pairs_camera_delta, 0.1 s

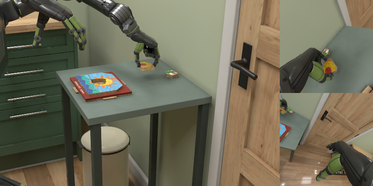R -210 -127 1084, -2 91 42, 99 -3 10, 96, tips 15 -12 123, 21 106 124, 4 106 125, -13 107 122, -28 104 102. L 30 -115 1648, -1 91 42, -99 4 -11, 31, tips 15 -14 124, 15 -75 125, 7 -43 67, -10 -41 60, -22 -41 54. Base. Camera 635, 2 -91 -41

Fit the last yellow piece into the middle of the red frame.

R: position x=+0 y=-1 z=+1 | L: position x=-18 y=+3 z=-9 rotation rx=-0.3 ry=+16.3 rz=+7.4 grip=-15 thumb thumb_x=+1 thumb_y=-5 thumb_z=+0 index index_x=+1 index_y=+5 index_z=-1 middle middle_x=+0 middle_y=+0 middle_z=+1 ring ring_x=+0 ring_y=+0 ring_z=+1 little little_x=+0 little_y=+1 little_z=+1
